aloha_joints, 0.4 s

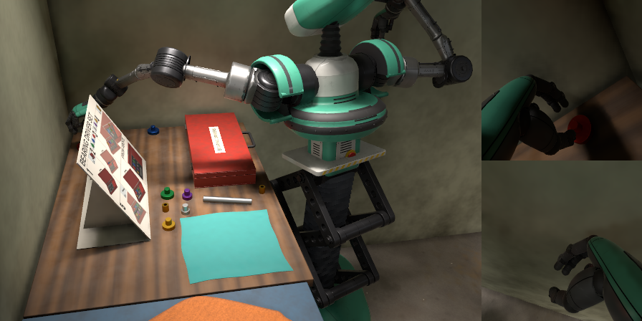R joints -54 68 126 139 100 -115 47, 240 -398 360, -1 -1 -100, 89 -45 0, 26, tips 15 26 124, 23 67 125, 6 67 125, -10 40 66, -21 39 60. L joints -59 126 26 59 73 -48 92, 581 661 69, 6 17 -98, -33 -93 -18, 36, tips 15 -21 124, 23 -72 125, 6 -72 125, -10 -40 66, -21 -39 59. Torso joints 219. Base. Camera -930 904 810, 73 -45 -51, -50 -86 3
[-1.023, 2.208, 0.458, 1.021, 1.269, -0.837, 1.607, 0.37, 0.015, -0.021, 0.124, 0.023, -0.072, 0.125, 0.006, -0.072, 0.125, -0.010, -0.040, 0.066, -0.021, -0.039, 0.059, -0.948, 1.188, 2.200, 2.418, 1.740, -2.003, 0.824, 0.27, 0.015, 0.026, 0.124, 0.023, 0.067, 0.125, 0.006, 0.067, 0.125, -0.010, 0.040, 0.066, -0.021, 0.039, 0.060, 0.219, 0.000, 0.000, 0.000]

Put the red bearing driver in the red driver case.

[-1.094, 2.224, 0.464, 0.988, 1.270, -0.804, 1.646, 0.36, 0.015, -0.022, 0.124, 0.023, -0.071, 0.125, 0.006, -0.071, 0.125, -0.010, -0.040, 0.066, -0.021, -0.039, 0.060, -0.948, 1.188, 2.200, 2.418, 1.740, -2.003, 0.825, 0.27, 0.015, 0.026, 0.124, 0.023, 0.068, 0.125, 0.006, 0.068, 0.125, -0.010, 0.040, 0.066, -0.021, 0.039, 0.060, 0.219, 0.000, 0.000, 0.000]
